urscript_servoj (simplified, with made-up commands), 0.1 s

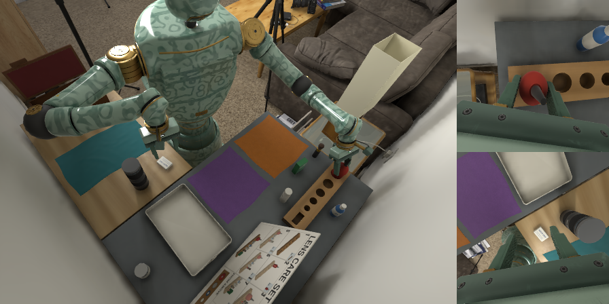R joints 107 58 -82 136 135 -117 -65, 382 -218 220, 10 1 -99, 3 -100 0, 60. L joints 55 37 -23 73 70 -98 -140, 655 410 72, 43 2 -90, 5 -100 0, 44. Torso joints 264. Base. Camera 850 -258 935, -45 28 -85, 44 90 6
right: servoj([1.8685, 1.0201, -1.4318, 2.3659, 2.3640, -2.0456, -1.1307])
right: rq_move(116)
left: servoj([0.9554, 0.6500, -0.3974, 1.2816, 1.2227, -1.7146, -2.4438])
left: rq_move(153)
set_torso([0.264])
set_base([0.000, 0.000, 0.0000])

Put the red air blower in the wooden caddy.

left: servoj([0.9427, 0.6438, -0.4023, 1.2634, 1.2012, -1.6767, -2.4651])
left: rq_move(158)
set_base([0.000, 0.000, 0.0003])
